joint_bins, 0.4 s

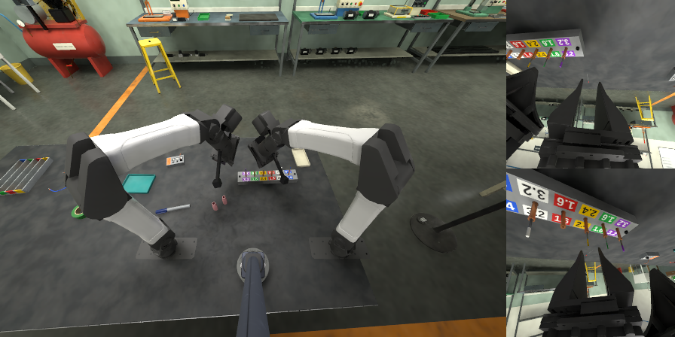R joints 41 8 104 36 91 1, 359 -39 94, 40 33 -85, -64 77 0, 26. L joints 39 0 104 50 102 22, 336 98 129, 46 -11 -88, 25 97 0, 26. Head 0 52. Camera -85 0 638, 62 0 -79, 0 -100 0

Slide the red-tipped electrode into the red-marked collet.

105 127 89 163 108 125 88 122 158 87 141 126 130 89 128 128
